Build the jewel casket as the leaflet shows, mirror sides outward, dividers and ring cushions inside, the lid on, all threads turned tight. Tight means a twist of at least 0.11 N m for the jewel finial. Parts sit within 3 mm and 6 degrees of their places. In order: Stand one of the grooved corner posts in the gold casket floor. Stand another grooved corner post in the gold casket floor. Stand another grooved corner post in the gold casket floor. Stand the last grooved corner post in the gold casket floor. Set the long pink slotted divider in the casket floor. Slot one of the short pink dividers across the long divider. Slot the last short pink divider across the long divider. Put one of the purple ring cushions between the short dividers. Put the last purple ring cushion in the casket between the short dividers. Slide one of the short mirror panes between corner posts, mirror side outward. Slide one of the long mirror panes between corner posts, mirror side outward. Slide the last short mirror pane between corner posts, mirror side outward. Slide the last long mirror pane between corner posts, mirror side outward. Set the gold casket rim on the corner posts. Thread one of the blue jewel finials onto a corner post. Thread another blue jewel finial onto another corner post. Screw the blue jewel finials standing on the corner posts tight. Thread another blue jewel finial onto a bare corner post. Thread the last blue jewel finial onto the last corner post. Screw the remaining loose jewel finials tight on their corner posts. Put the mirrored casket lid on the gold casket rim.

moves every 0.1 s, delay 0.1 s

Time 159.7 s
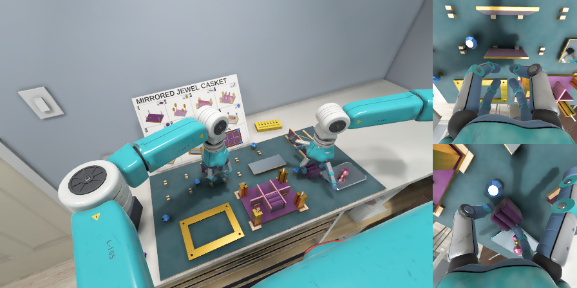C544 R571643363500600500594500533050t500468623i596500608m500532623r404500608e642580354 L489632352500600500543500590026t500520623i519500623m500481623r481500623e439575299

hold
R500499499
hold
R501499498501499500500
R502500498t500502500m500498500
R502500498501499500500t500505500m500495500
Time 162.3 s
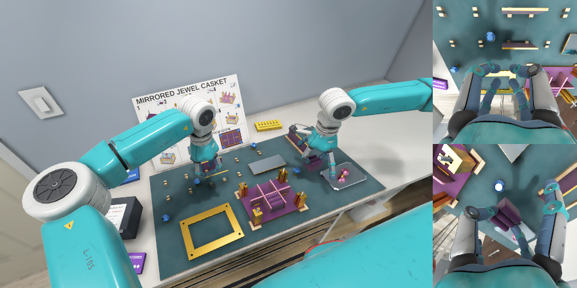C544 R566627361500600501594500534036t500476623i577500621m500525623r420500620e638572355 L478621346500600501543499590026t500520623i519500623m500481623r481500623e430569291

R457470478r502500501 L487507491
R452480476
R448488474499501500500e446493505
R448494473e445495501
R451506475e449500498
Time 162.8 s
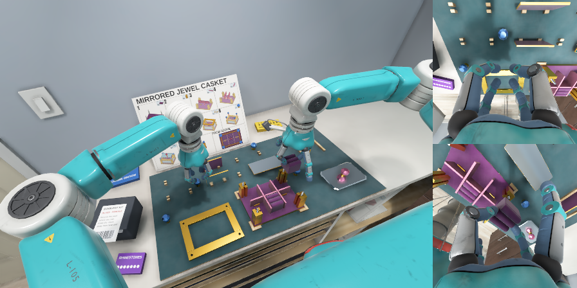C544 R537618347500600500594500533036t500476623i575500622m500525623r422500621e611567359 L474623344500600500543500590026t500520623i519500623m500481623r481500623e427570289

R458519478e453509496
R473525486
R490526494
R499517499
hold
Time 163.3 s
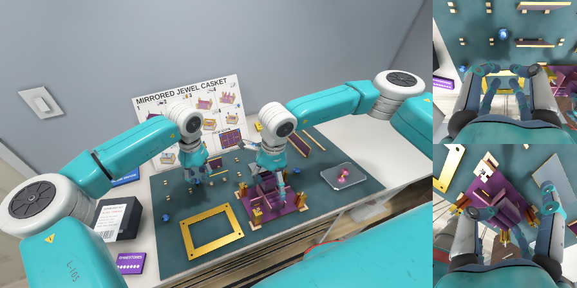C544 R528629343500600500594500533036t500476623i575500622m500525623r422500621e598573358 L474623344500600500543500590026t500520623i519500623m500481623r481500623e427570289

hold
hold
hold
R501500500500499501500
R501502501499499501500
R501504501499499501500
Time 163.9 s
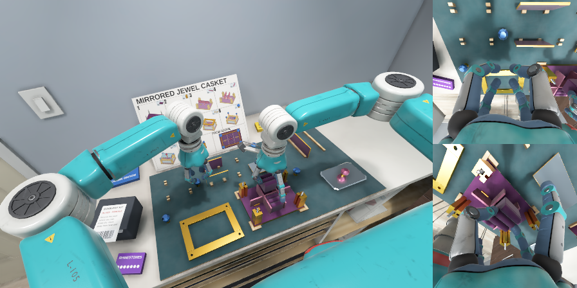C544 R528630343499600500594500534036t500476623i575500622m500525623r422500621e599574358 L474623344500600500543500590026t500520623i519500623m500481623r481500623e427570289

R501504500
R501504499
R501504499
R501504499
R500504498
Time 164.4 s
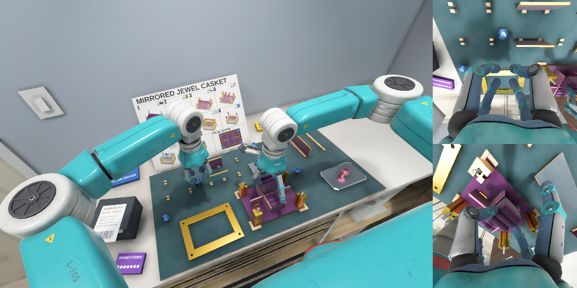C544 R528633344499600499594501535036t500476623i575500622m500525623r422500621e599576359 L474623344500600500543500590026t500520623i519500623m500481623r481500623e427570289

R500505498
R501505498
R501504499
R500504499
R500504499
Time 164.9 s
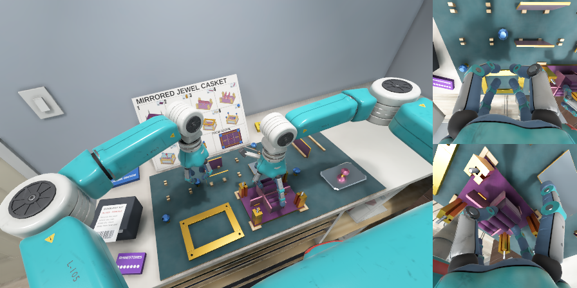C544 R528636343499600499594501535036t500476623i575500622m500525623r422500621e599578359 L474623344500600500543500590026t500520623i519500623m500481623r481500623e427570289

R500504499
R500504499
R501504499
R501504500
R501504500
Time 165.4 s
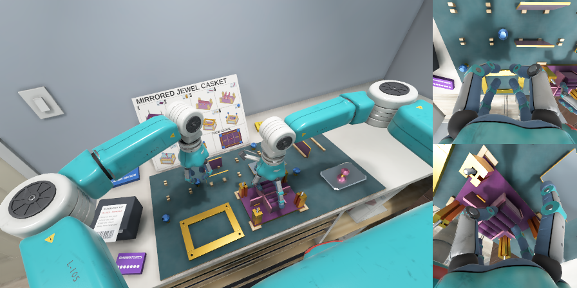C544 R528639343499600499594501535036t500475623i575500622m500524622r422500621e599579359 L474623344500600500543500590026t500520623i519500623m500481623r481500623e427570289

R500498499m500484494r501500500
hold
hold
Rt500513494m500483493r502500501
hold
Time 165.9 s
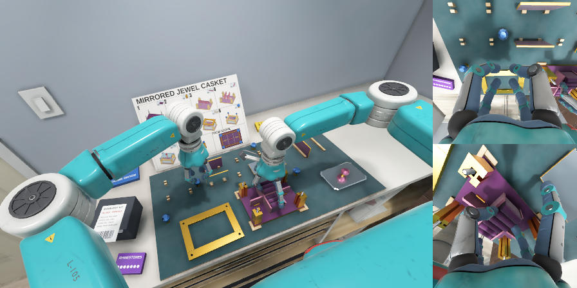C544 R528639343499600499594501535036t500476623i575500622m500525623r423500621e599579359 L474623344500600500543500590026t500520623i519500623m500481623r481500623e427570289

hold
hold
R501497500t500507498m500490497
R501496500t500501500m500499500r499500500
Rt500499500m500501500
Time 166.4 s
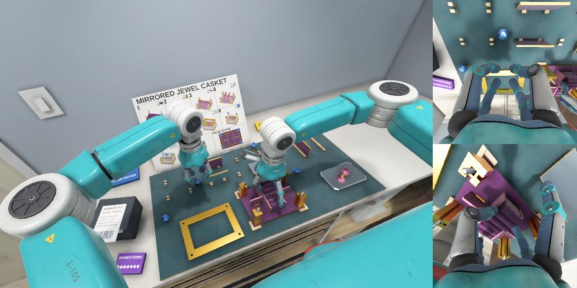C544 R528638343499600499594501535037t500475623i575500622m500525623r425500622e599579359 L474623344500600500543500590026t500520623i519500623m500481623r481500623e427570289

Rt500498500m500502500 L502498500
Rt500497499m500503499 L509493504
R500497499 L519490510
R500492499t500498500i503500499r498500499 L530503517
R502484500500502500500i511500494m500501500r491500495 L535519520
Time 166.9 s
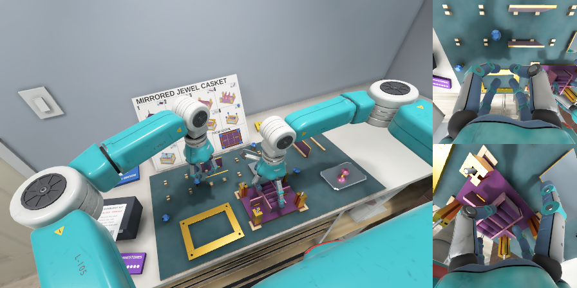C544 R528637343499600499594501535044t500472622i576500622m500529622r424500622e599578359 L482622348500600500543500590026t500520623i519500623m500481623r481500623e433570294

R509474503500507500500t500498501i514500491m500501501r490500494 L525528514
R518467506500513500500i514500491r486500491 L511527506
R531468511500521499500t500499500i511500492r488500491 L503516501501499500500
R543474516500526499500i508500494
R551483520500529499500i505500496
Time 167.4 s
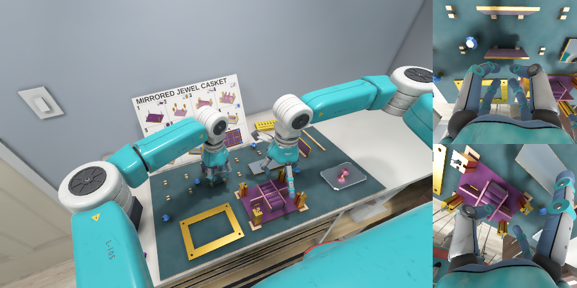C544 R541622348499600500600501506047t500470623i593500611m500530623r408500612e613570359 L489633352500600500543500590026t500520623i519500623m500481623r481500623e439576299

R553490521500530499500r498500498 L501498499
R553494520500528499500r498500498
R550498519500524500500
R538504514500517500500
R524508509500510499500r496500497
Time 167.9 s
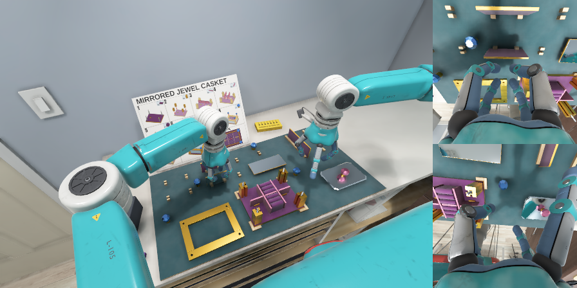C544 R567621357499600500592501460047t500470623i596500609m500530623r410500614e640568354 L489632352500600500543500590026t500520623i519500623m500481623r481500623e439576299

R511506504500505499500
hold
Rr497500497
Rr497500497
Rr497500497 L500499500
L498500506
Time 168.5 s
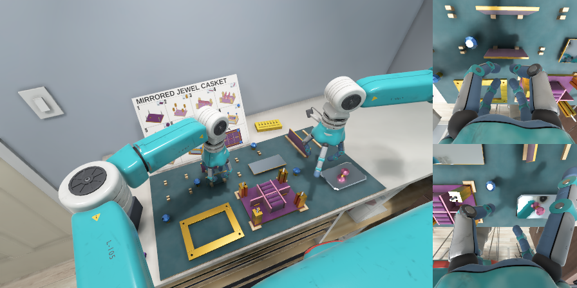C544 R570623359500600500590500456047t500470623i596500609m500530623r408500612e642568353 L489633352500600500543500590026t500520623i519500623m500481623r481500623e439576299

Rr497500497 L497503512499501500500
Rr497500497 L497509512499501499500
L498515508t500496500i496500500m500504500r504500500
L499516503t500495500i495500500m500505500r505500500
L499514500t500495500i495500500m500505500r505500500
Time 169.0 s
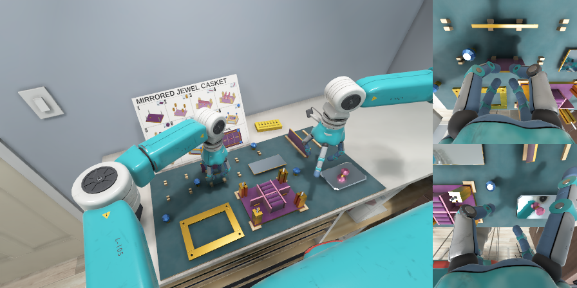C544 R570623359500600500590500456047t500470623i596500609m500530623r408500612e642568353 L488639357501600499543500590021t500517623i517500623m500483623r483500623e441580301

L500508499t500495500i494500500m500505500r505500500
Lt500495500i494500500m500505500r505500500
Lt500495500i494500500m500505500r506500500
Lt500495500i494500500m500506500r506500500
Lt500495500m500506500r506500500
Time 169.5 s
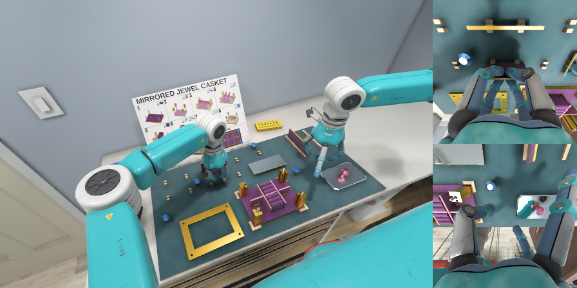C544 R570623359500600500590500456047t500470623i596500609m500530623r408500612e642568353 L488641357501600499544500590009t500510624i511500624m500489624r489500624e441581301

Lt500495497i492500495m500508495r508500495
Lt500488491i480500486m500520486r520500486
Lt500480485i471500476m500529476r529500476
Lt500480485i471500476m500529477r529500476
Lt500481487m500528478r528500478
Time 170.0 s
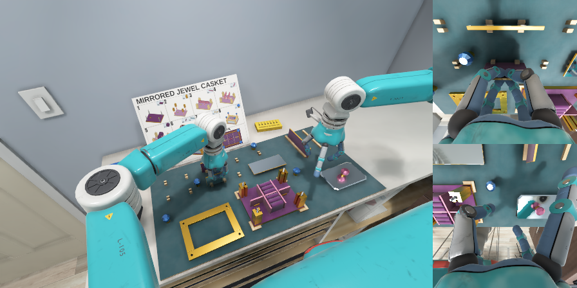C544 R570623359500600500590500456047t500470623i596500609m500530623r408500612e642568353 L488641357501600499543500590003t500508622i508500623m500492622r492500622e441581301

Rm500501500r496500496
Rt500494502i497500502m500506502r499500499
Rt500481504i490500508m500520504r506500504
Rt500469503i482500512m500533502r514500509
Rt500465498i480500512m500536498r517500509
Rr512500505
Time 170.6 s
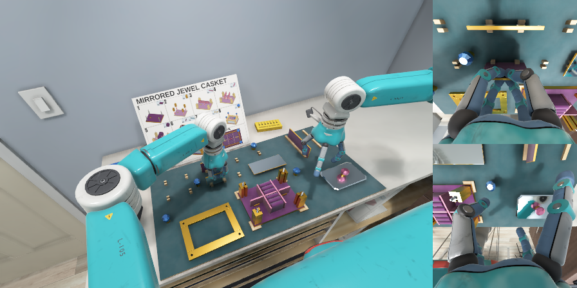C544 R570623359500600500590500456094t500446627i584500617m500553627r419500620e642568353 L488641357501600499544500590003t500508622i508500623m500492622r492500622e441581301

Rt500487496
hold
Rm500502499
Rt500499500
Rr499500500 L500497499
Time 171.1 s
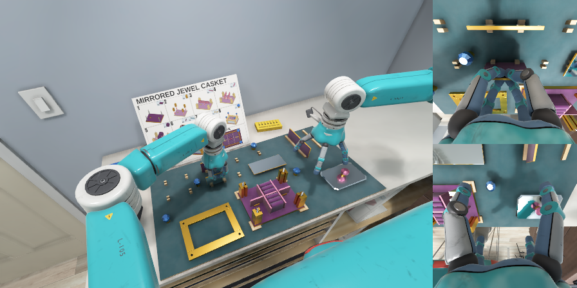C544 R570623359500600500590500456126t500428623i573500623m500572624r428500623e642568353 L488641357501600499544500590003t500508622i508500623m500492622r492500622e441581301

L500490499500501500500
L501480499500504500500
L503468497500513500500
R499498499i499500500r501500500 L506460494500523500500
R491493502 L510459490500532500500
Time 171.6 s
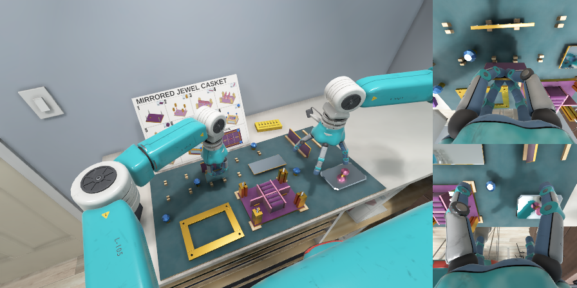C544 R570623359500600500590500456126t500427623i573500623m500572623r427500623e642568353 L488631357501600499555500583003t500508622i508500623m500492622r492500622e441575301

R481489505e480495506 L514464486500536500500
R465492510e464497510 L517471482500537500500
R452499514e452503512 L520476480500537500500
R447507516e448508510 L522482478500537500500
R448513516e448509506 L524486476500537500500
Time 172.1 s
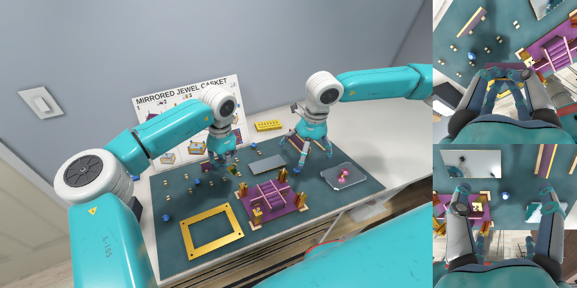C544 R553621364500600500590500456126t500427623i572500623m500572623r428500623e622569358 L496616348501600500595499531003t500508622i508500623m500492622r492500622e442568300

R454524514e453515504 L527490473500537500500
R463532511 L529494471500537500500
R478533506 L529505471500534500500
R490526502 L527515474500529500500
R498515500 L516522483499517500500
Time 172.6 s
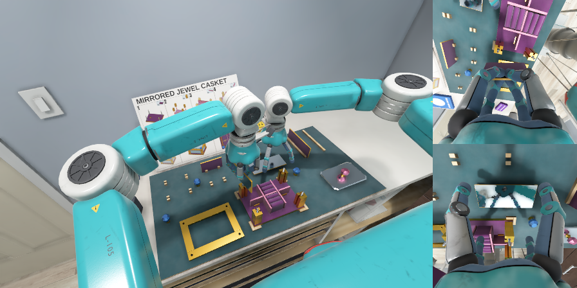C544 R534635371500600500590499456126t500427623i572500623m500572623r428500623e605577359 L510615333501600500594500465003t500508622i508500623m500492622r492500622e445569302

R500504500 L506523494
L500514499
L500504499
hold
hold
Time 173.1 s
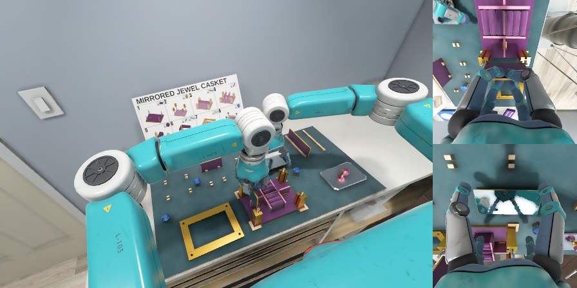C544 R534638371500600500590500456126t500427623i572500623m500572623r428500623e605578360 L513622330501600499590499457003t500508622i508500623m500492622r492500622e445573303

L500499500
L500500500500501500500
L500501500500501501500
L501502500
L501502500500500501500
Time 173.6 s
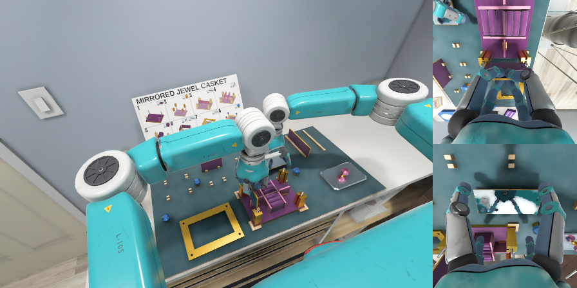C544 R534638371500600500590500456126t500427623i572500623m500572623r428500623e605578360 L513623330500600499590500456003t500508622i508500623m500492622r492500622e446573303

L500502499500500501500
L500502499
L500502499
L500502499
L500502499
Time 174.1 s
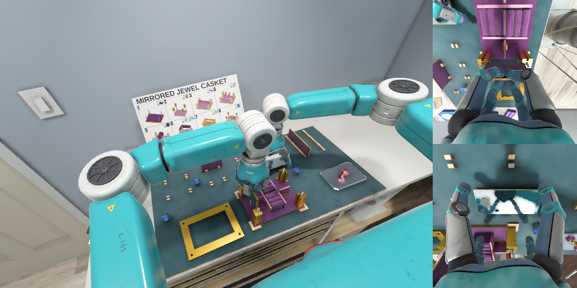C544 R534638371500600500590500456126t500427623i572500623m500572623r428500623e605578360 L513625331499600499590501456003t500508622i508500623m500492622r492500622e446574304

L500502499
L500503499
L500504499
L500504499t500482487i471501476m501528477
L500504499m501528477
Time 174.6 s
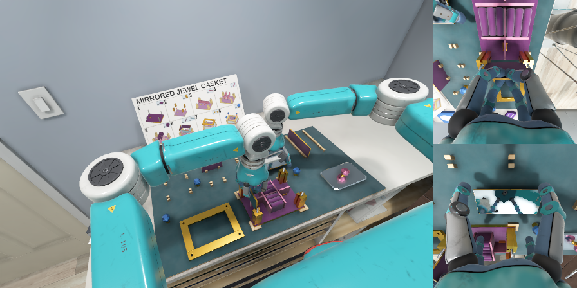C544 R534638371500600500590500456126t500427623i572500623m500572623r428500623e605578360 L513628331499600499590500456003t500508622i508500623m500492622r492500622e446576304

L500504499t500482488m501528478
L500504499m501528478
L500504499m501528478
L501503499m501528478
L501502499m501528478
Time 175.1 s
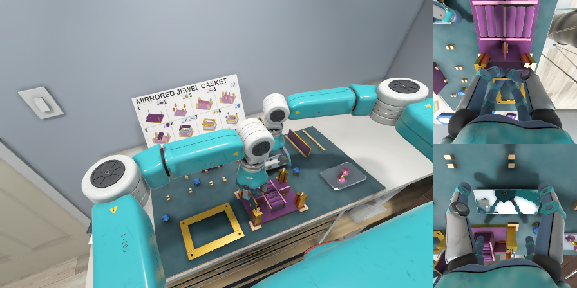C544 R534638371500600500590500456126t500427623i572500623m500572623r428500623e605578360 L513630330499600499590500456003t500508622i508500623m500492622r492500622e446577304

Lm501528478
Li471501476m501528477r527501478
Li471501476m501528477r527501478
L500499500m501528478
L500506500m501528478r527501479
L500514499m502528478r527501479
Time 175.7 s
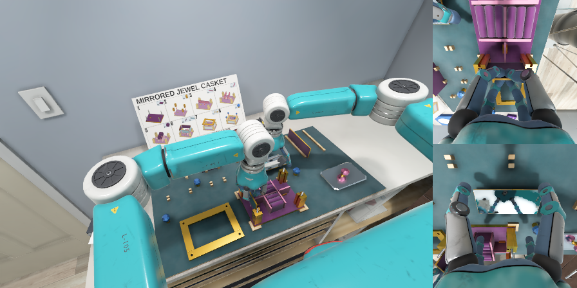C544 R534638371500600500590500456126t500427623i572500623m500572623r428500623e605578360 L513632331499600499590500456003t500508622i508500623m500492622r492500622e446578304

L500517499m502528478r527501479
L500514499m502528478r527501479
L500508499m502528478r527501479
Lm502528478r527501479
L500500499m502528478r527501479
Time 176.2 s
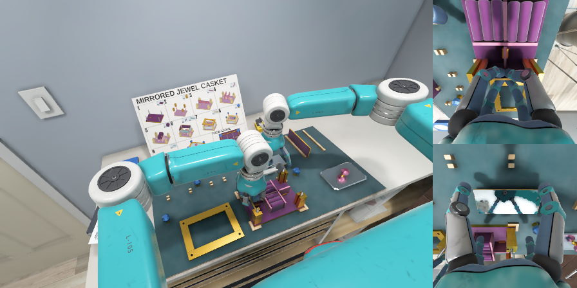C544 R534638371500600500590500456126t500427623i572500623m500572623r428500623e605578360 L513638331499600499590500456003t500508622i508500622m500492622r492500622e446582304

Lt501482488m502528478r527501479
R500500499t500503500i498500500m500497500r502500500 Lt500486491i477501483m501522484r522501485
R501506499t500505501i494500502m500494502r506500502 Lt500495498i491500496m501508496r508500496
R501512500500499500500t500502500i498500500m500498500r502500500 Lt500501500i501500500m500499500r499500500
R501516500t500505501i492500502m500493502r507500502 L500499500t500502500i502500500m500498500r498500500
R500518499t500499499i502500499m500502499r498500499 Lt500503500i503500500m500497500r497500500
R500517499i502500499m500502499r498500499 Lt500503500i503500500m500497500r497500500
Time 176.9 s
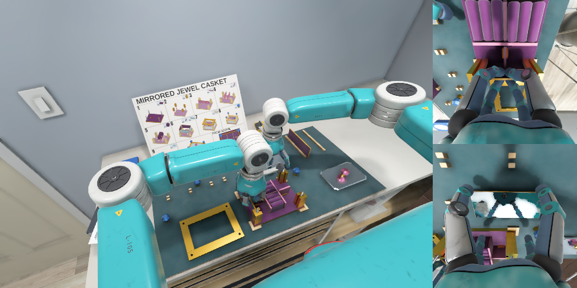C544 R534644371500600500590500457121t500432624i566500624m500567625r434500624e604582360 L512638331499600499590500456008t500510622i510500623m500490623r489500623e446582304

R500513499 L501498499i503500500
R500506500t500499500 L501490499t500502499m500498499r498500499
R501501499 L500480498500498500500t500503500i504500500m500496500r497500500
R501499499 L496468497500488500500t500506500i507500500m500494500r494500500
L489462495501475500500t500505501m500494501r494500501
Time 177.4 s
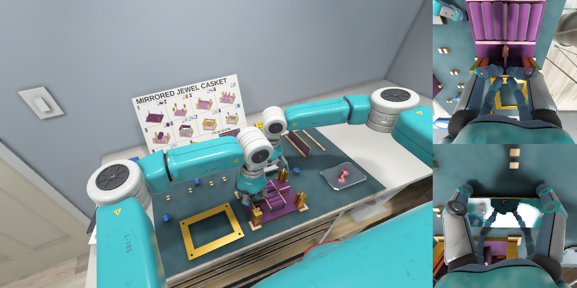C544 R534649371500600500590500457126t500430623i569500623m500570623r431500623e604584360 L512631330499600499593500463018t500515622i515500623m500485622r485500623e445578303

L479467492501461500500t500504501
L471477488501452499500e475482480
L468486487501448499500
L467491486500447499500t500501500r499500500
L465495486500447500500
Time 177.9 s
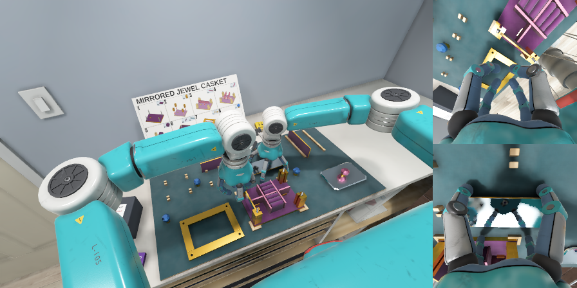C544 R534649371500600500590500457126t500430623i569500623m500570623r431500623e604584360 L499620326500600500593500537025t500519623i519500623m500481623r481500623e432569293

L464498486500449500500
L470504487500460500500
L478509490500472500500
L488507495500485501500
hold
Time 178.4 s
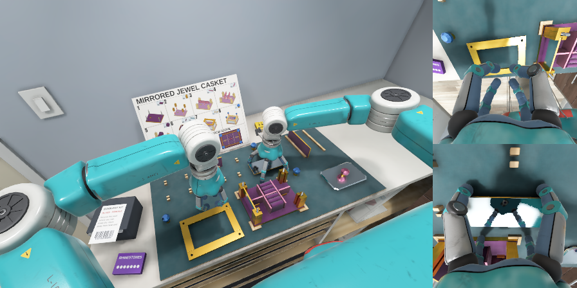C544 R534649371500600500590500457126t500430623i569500623m500570623r431500623e604584359 L483623321500600500545500589026t500520623i520500623m500481623r480500623e421569282

hold
hold
R500499499
R500501499
R500503499
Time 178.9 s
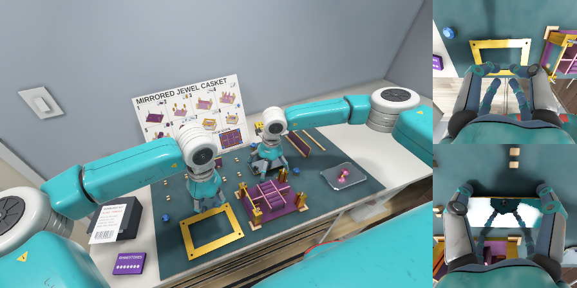C544 R534650371500600500590500457126t500430623i569500623m500570623r431500623e604584359 L483623321500600500543500590026t500520623i520500623m500481623r480500623e421569282

R500504499
R500503499
R501501499
R501498499
hold
R500499500
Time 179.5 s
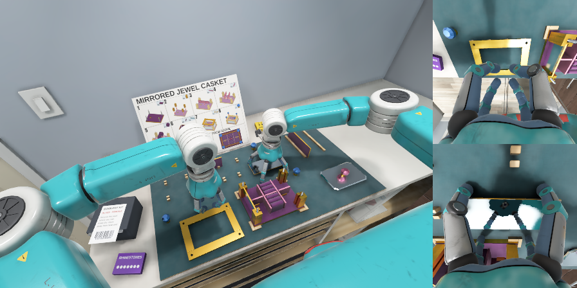C544 R534651371500600500590500457126t500430623i570500623m500570623r430500623e604585359 L483623321500600500544500590026t500520623i520500623m500481623r480500623e421569282

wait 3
R500498499t500507500i494500500m500494500r506500500
R501497499t500513500i488500500m500488500r512500500
Ri488500500m500488500r512500500
Rt500508500i489500500m500489500r511500500
Rt500505500i488500500m500489500r511500500
